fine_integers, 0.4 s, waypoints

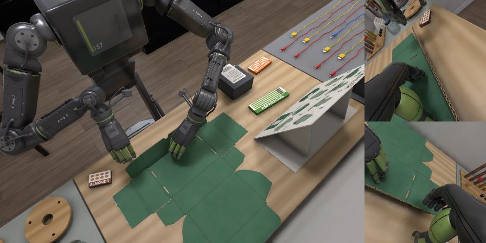R 341 -149 113, -6 2 -100, 99 -12 -6, 57, tips 15 11 124, 21 83 126, 4 83 125, -12 84 122, -28 85 109. L 412 37 28, 0 0 -100, -4 100 0, 96, tips 15 10 124, 21 -104 125, 4 -104 125, -12 -105 122, -28 -103 103. Base. Camera 819 -171 807, -52 28 -81, 60 80 -10
34079,-14938,11339,-23093,-20520,430,5708,1518,1095,12442,2085,8301,12552,411,8306,12500,-1229,8352,12176,-2774,8471,10924,41200,3749,2780,699,-31400,54,9600,1546,1041,12361,2107,-10420,12475,447,-10402,12529,-1247,-10486,12157,-2829,-10338,10283,0,0,0

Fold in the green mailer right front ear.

32168,-16046,11069,-23162,-19684,1238,5429,1501,1265,12439,2085,8101,12552,411,8148,12502,-1231,8203,12173,-2774,8418,10878,41272,3715,2751,666,-31350,49,9600,1554,1034,12376,2103,-10401,12469,452,-10411,12522,-1251,-10540,12154,-2832,-10348,10282,-6,7,1
